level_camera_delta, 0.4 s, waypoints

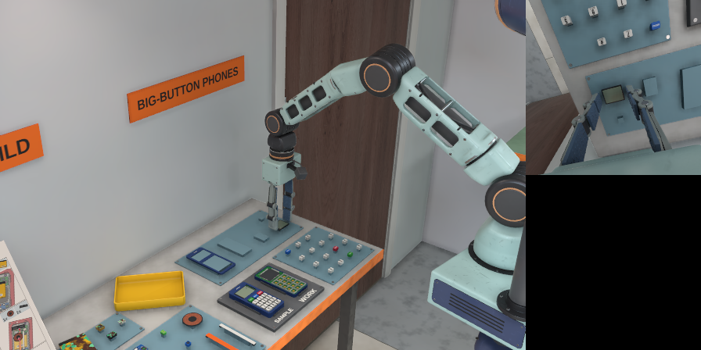R 50 864 1482, 0 100 0, -63 0 -78, 51. Base. Camera 898, 0 44 90, 100 0 0

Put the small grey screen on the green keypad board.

R500505500 B500500500
